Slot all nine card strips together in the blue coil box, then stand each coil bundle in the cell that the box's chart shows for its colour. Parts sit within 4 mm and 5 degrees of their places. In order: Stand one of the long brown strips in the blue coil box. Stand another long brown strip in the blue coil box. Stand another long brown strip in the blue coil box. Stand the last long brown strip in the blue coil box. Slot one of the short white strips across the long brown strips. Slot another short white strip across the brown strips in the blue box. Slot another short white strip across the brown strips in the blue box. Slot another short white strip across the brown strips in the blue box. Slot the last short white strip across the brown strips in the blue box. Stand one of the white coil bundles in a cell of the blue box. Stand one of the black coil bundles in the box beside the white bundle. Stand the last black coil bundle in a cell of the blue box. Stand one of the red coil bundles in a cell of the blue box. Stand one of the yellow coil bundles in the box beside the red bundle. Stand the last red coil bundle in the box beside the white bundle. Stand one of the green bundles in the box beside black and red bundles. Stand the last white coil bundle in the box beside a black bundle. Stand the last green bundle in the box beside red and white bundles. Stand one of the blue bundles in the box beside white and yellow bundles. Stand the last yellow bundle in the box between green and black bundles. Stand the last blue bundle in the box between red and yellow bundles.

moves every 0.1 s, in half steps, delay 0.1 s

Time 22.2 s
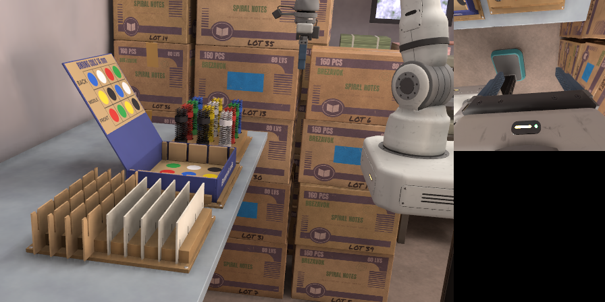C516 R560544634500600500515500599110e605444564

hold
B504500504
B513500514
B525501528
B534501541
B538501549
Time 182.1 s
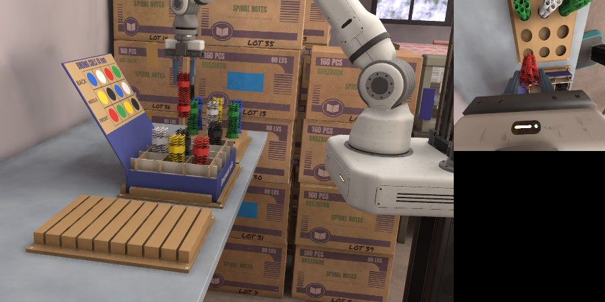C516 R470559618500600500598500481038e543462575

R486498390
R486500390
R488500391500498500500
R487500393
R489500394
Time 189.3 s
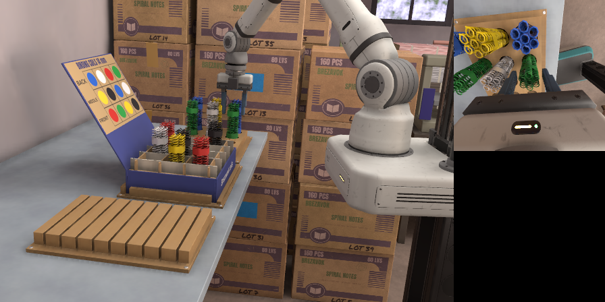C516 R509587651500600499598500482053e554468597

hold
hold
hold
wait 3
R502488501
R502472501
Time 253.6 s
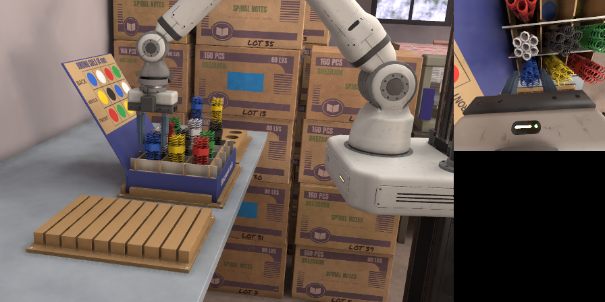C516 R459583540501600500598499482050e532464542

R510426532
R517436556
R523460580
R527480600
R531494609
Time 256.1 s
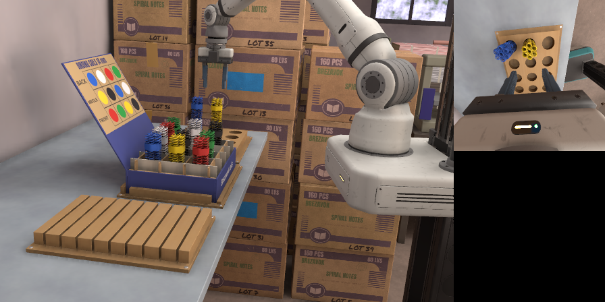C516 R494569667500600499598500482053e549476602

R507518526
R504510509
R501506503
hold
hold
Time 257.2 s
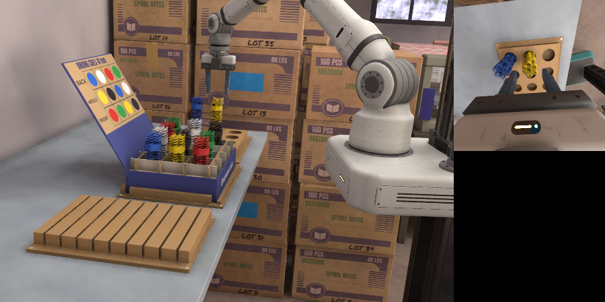C516 R495577672500600499598500482053e548480606

R500556500
R500538500
R501516498
R501504498
hold
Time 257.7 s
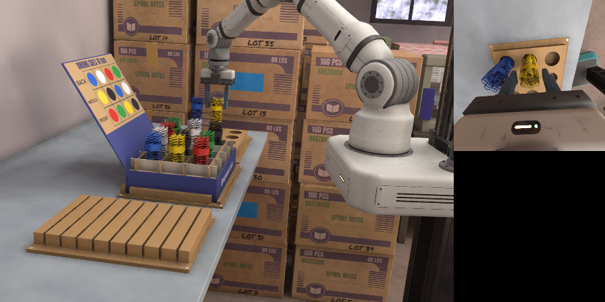C516 R495587671500600499598500482053e546484608

R500500500500500500482
hold
hold
hold
hold
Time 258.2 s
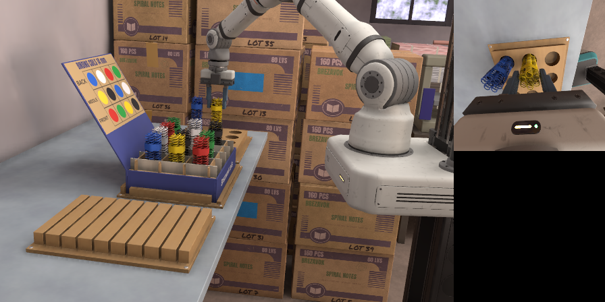C516 R495587671500600499598500482038e546484608

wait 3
R502488501
R502472501
R500446500
R501426498
R500404500
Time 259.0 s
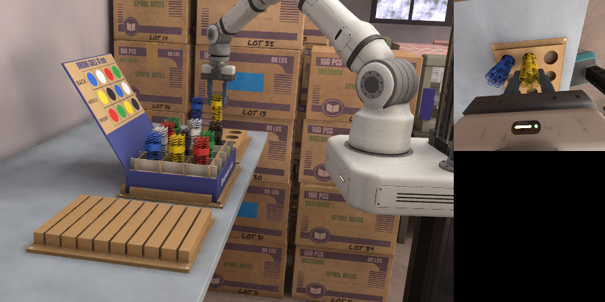C516 R495579672500600499598500482038e548480605

R501392498
R502386497
R502390489
R500398474
R498412454
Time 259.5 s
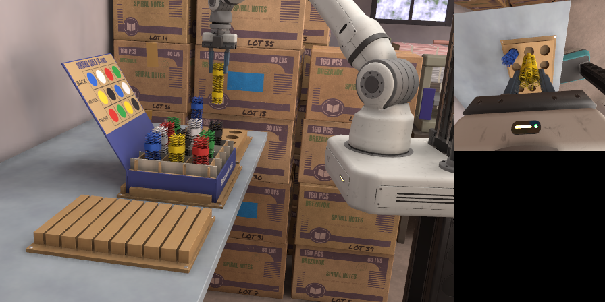C516 R495551670500600499598500482038e553470598

R500436429
R501458408
R499478393
R497492387
R497500387
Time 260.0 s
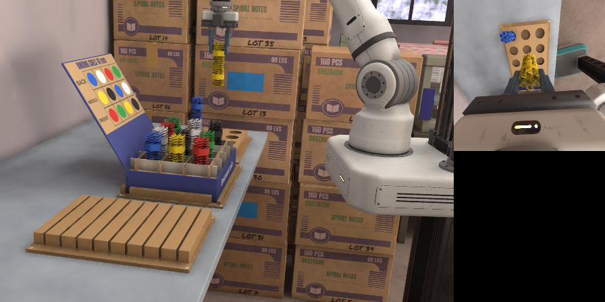C516 R495538648500600500598500482038e559456581

R499500388
R499500388
R498498386
R498498386
R497500387
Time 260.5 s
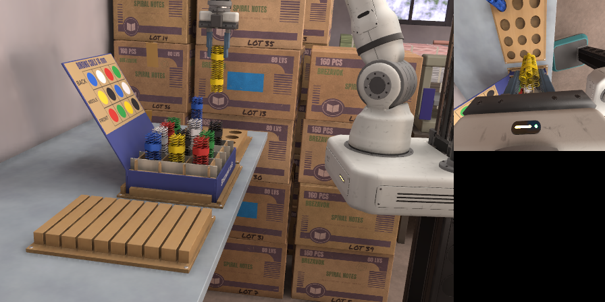C516 R495538618500600500598500482038e566447564

R497500387
R497500387
R497498387
R497500387
R499504388
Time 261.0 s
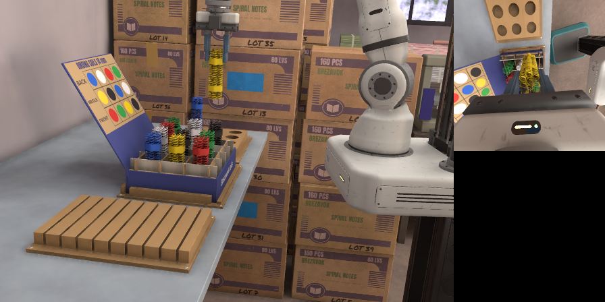C516 R494538588500600500598500482038e573443552

R499512393
R499534412
R496556434
R497572463
R498576485
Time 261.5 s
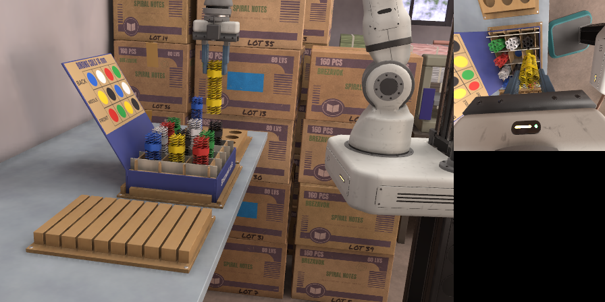C516 R494547565501600500598499482038e572443548

R499560497
R500536500
R500516500
R500508500
hold
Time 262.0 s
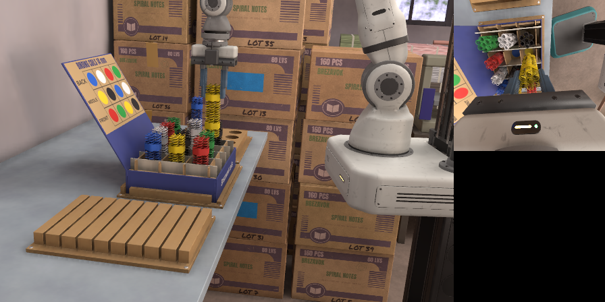C516 R494559564500600499598499482038e567445549

hold
hold
hold
R500512500
R500528500
R498552499
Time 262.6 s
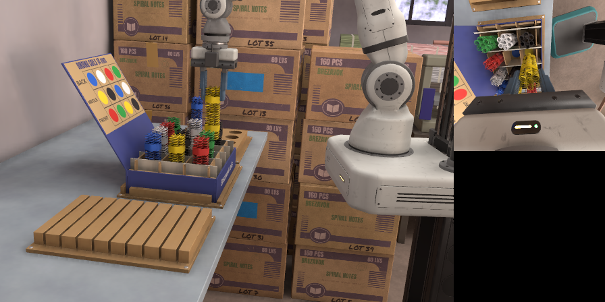C516 R494562564500600500598499482038e565445549

R499570497
R499584497
R498582499
R499566502
R500544500
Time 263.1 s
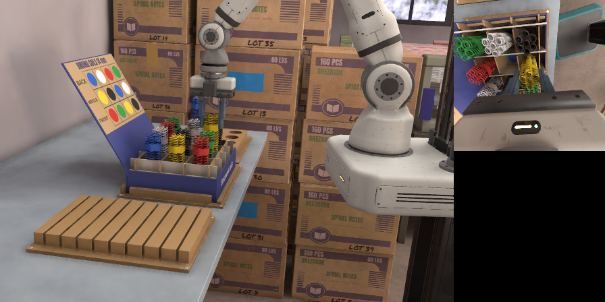C516 R493581564501600499598499482038e552451552

R500526500
R500518500500502500510
R500508500500500500507
R502502501500500500500
hold
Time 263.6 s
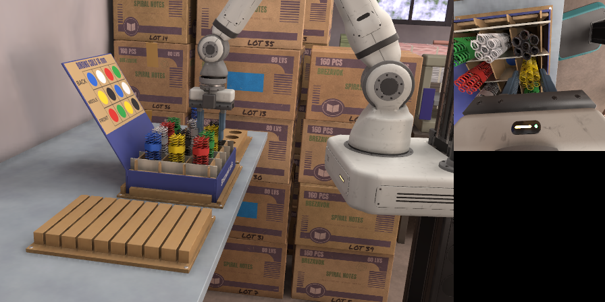C516 R493586564501600500598499481045e549453553

hold
hold
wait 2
R500488500
R500474500500500500508
R500452504
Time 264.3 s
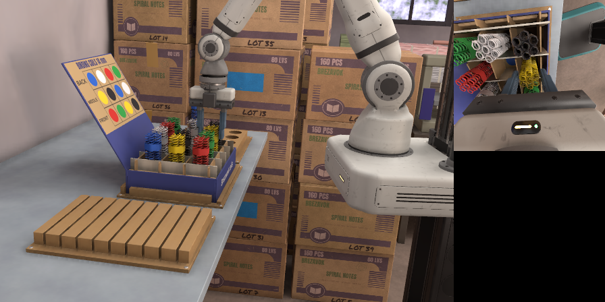C516 R493583564501600500598499481047e551452552

R500434512
R496432533
R493444557
R489468585
R487488603
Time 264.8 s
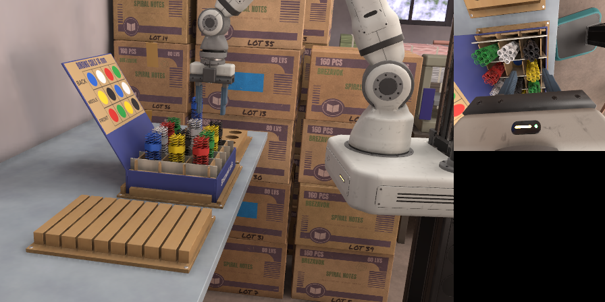C516 R492569575500600499598500481053e559448555

R485498611
R485500611
R485500611
R485500611
R485500611
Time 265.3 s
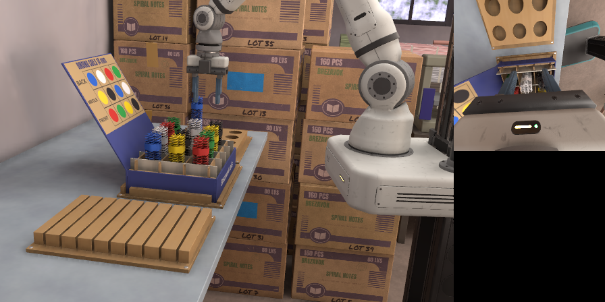C516 R488569605500600499598499481053e553454568

R485500611
R486498612
R486500612
R485500611
R486500609
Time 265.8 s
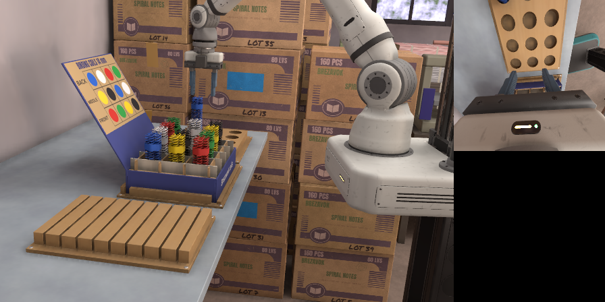C516 R484569634501600499598499481053e547464584

R486498609502498501500
R486500609
R485500611
R484502608
R488508594
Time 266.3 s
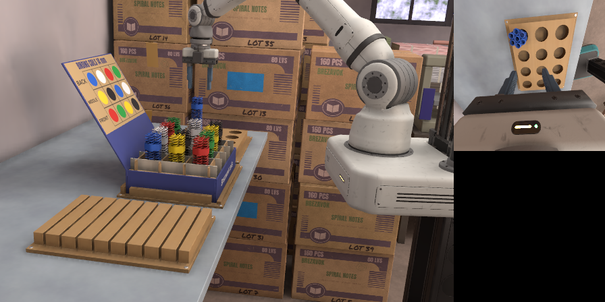C516 R480569663500600499598500482053e542480600

R491514575
R494516548
R496516526
R498510511
R499506502
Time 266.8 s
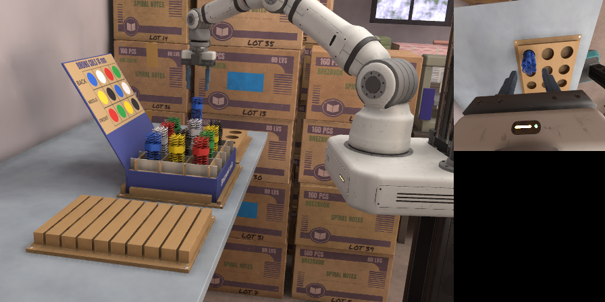C516 R478573675500600499598500482053e539492608

hold
hold
R500500500
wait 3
R500512500
R499526502500502500500
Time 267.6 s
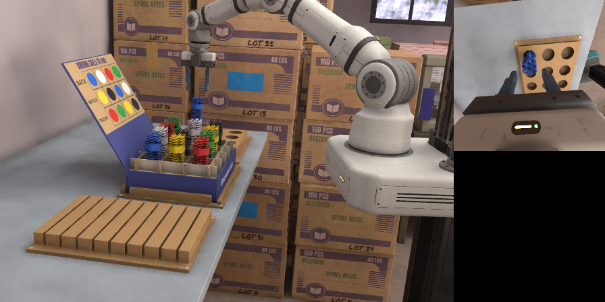C516 R478573675500600499598500482053e539492608

R499548502
R500560500
R501556498
R500538500
R500518500
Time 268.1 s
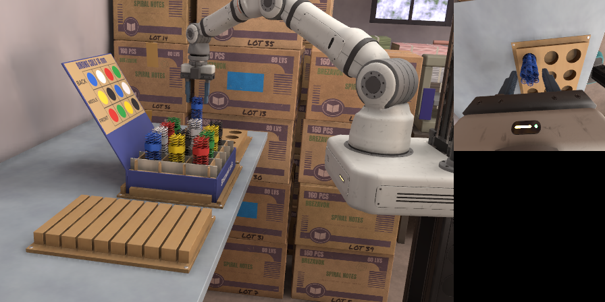C516 R478586675500600499598500481053e537497610

hold
hold
R502498501500500500482
hold
hold
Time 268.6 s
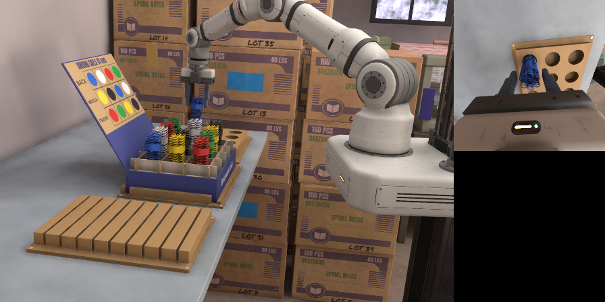C516 R478587675500600499598500481052e537497610

hold
hold
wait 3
R500488500
R501472498
R501446498
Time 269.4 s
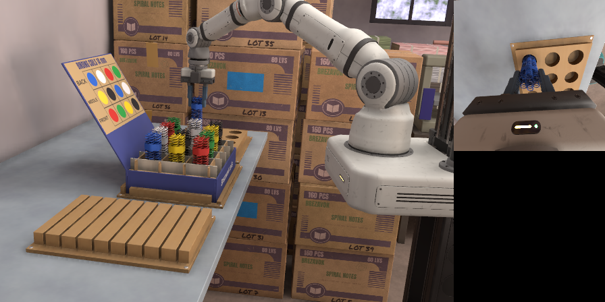C516 R478586675500600499598500481038e538496610

R501426498
R500404500
R501392498
R502386497
R501388491
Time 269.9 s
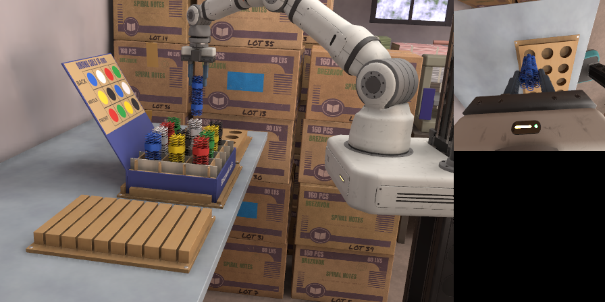C516 R478563675500600500598500481038e540488607

R502396475
R500410455
R501434430
R501456408
R500478394
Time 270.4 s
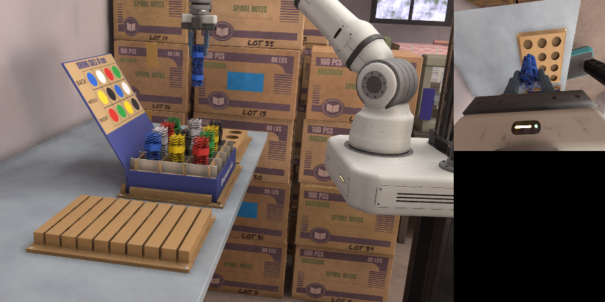C516 R478540663500600500598500481038e545474595

R502490388
R503500386
R500500387
R500500387
R500498387
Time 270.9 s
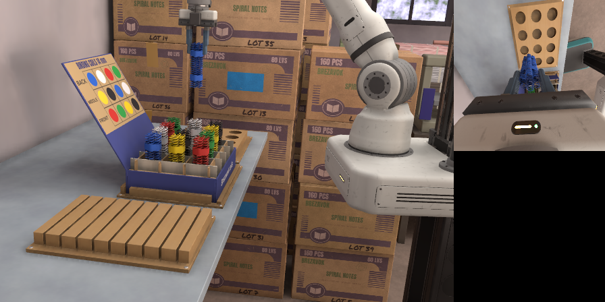C516 R478538634500600500598500481038e552458577

R501498385
R500498387
R500500387
R500500387
R500500387
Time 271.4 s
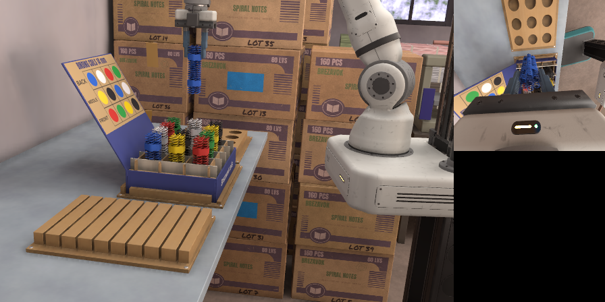C516 R479538604500600500598500481038e558450562

R500500387
R499504388
R501512392
R500534410
R499554433
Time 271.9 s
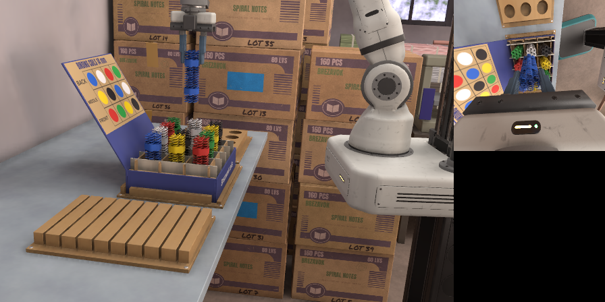C516 R479540574500600500598500481038e562447551

R497572463
R498576485
R500560496
R501536498
R502516501
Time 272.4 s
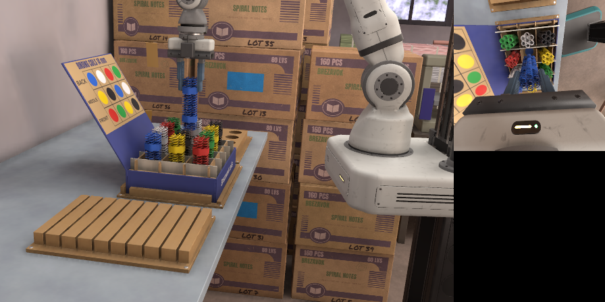C516 R479557567501600500598499481038e556449551

R502506501
R500502500
R500500500
hold
hold
hold
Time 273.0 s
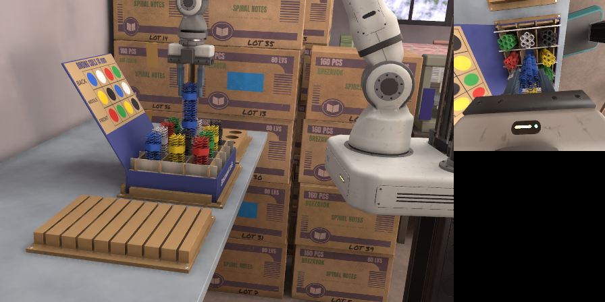C516 R479559567500600500598500481038e556449551

R500512500
R500528500
R500554500
R501572498
R501584498
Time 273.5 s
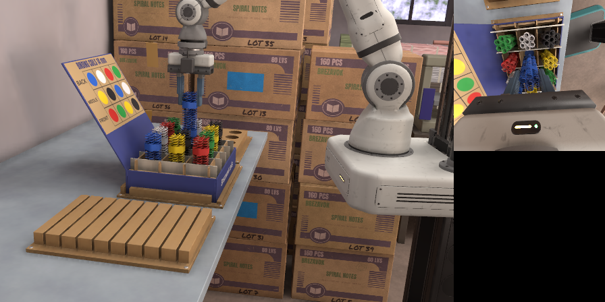C516 R479569567501600500598499481038e550452552

R500584500
R500568500
R500548500
R500528500
R500518500500500500510
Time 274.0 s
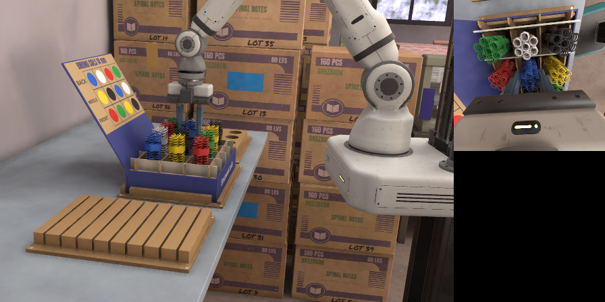C516 R479585567500600500598500481038e541458554

R500508500500500500507
hold
hold
hold
hold
R500488500
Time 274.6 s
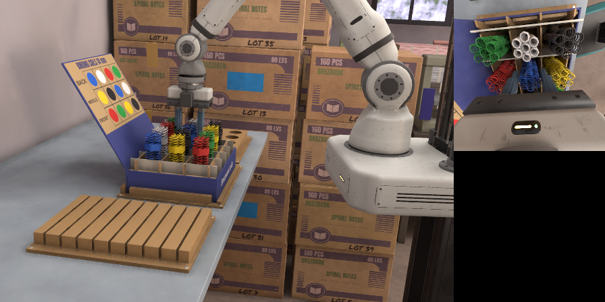C516 R479586567500600500598500481045e541458555

R500472500500500500540
R500448496500500500540
R500426488500500500540
R502410475500500500540
R501406461500500500540
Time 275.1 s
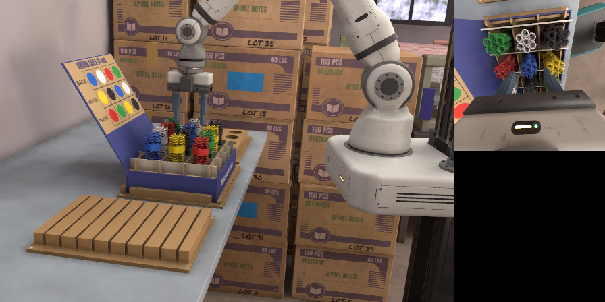C516 R479571564500600500598500481068e549452552

R498408442500500500540
R497416430500500500533
R497428430
R499440438
R500458455
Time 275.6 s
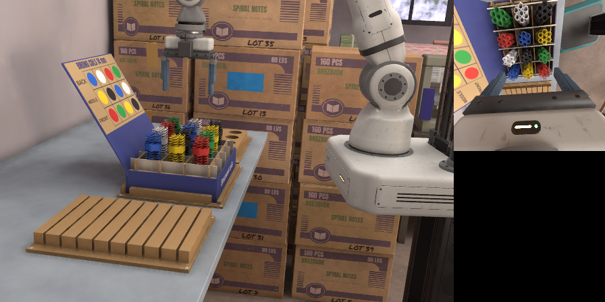C516 R478550548500600500598500481110e560447544

R501474472
R500490488
hold
hold
R499502502
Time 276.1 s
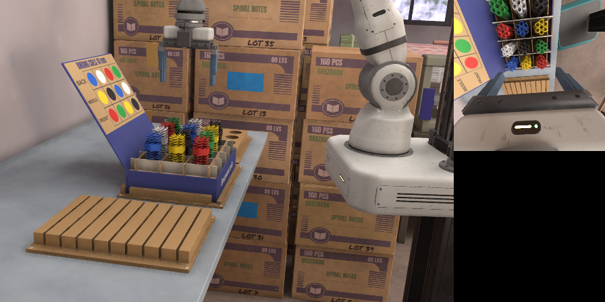C516 R478547544500600500598500481110e562446543

R500502500
hold
hold
hold
hold
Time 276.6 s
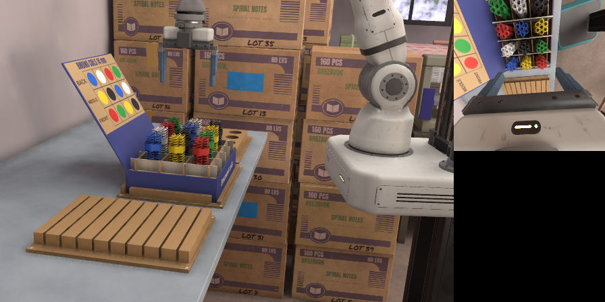C516 R478547544500600500598500481110e562446543

hold
hold
hold
hold
hold
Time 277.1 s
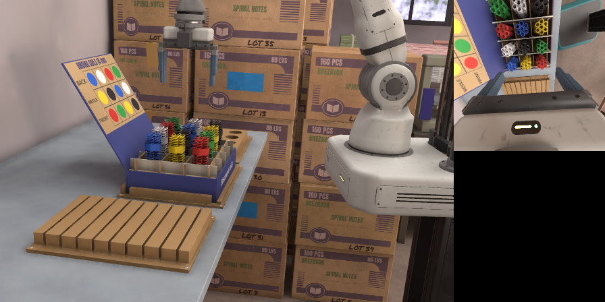C516 R478547544500600500598500481110e562446543

done
